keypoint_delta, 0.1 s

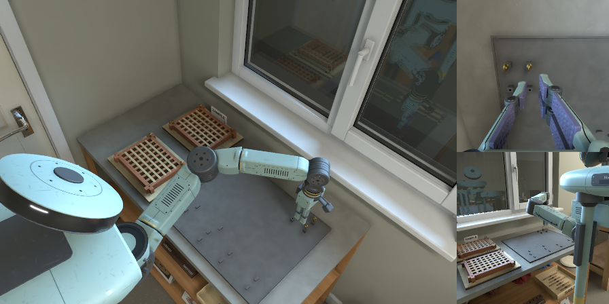R 311 1146 728, -1 100 0, -72 0 -69, 20. Base. Camera 1250, 3 75 66, 100 -4 0

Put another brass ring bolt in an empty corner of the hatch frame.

R518508489502500500502500500 B500500500
